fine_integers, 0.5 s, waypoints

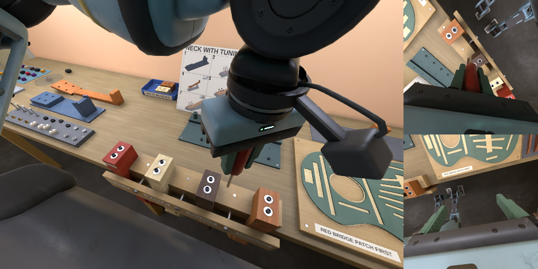R 291 -365 303, 0 0 -100, 0 -100 0, 110. L 327 16 237, 0 1 -100, -61 79 1, 26. Base. Head 20 48. Camera 189 27 448, 63 23 -74, 34 -94 0
29125,-36504,30262,-31408,-12,-50,11000,32672,1625,23679,10118,-29732,-110,2623,0,0,0,3498,8391

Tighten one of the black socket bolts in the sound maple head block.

29106,-36518,30228,-31419,-13,-36,11000,33665,12779,23751,15510,-27351,-179,24,-2,-26,-2,3486,8389
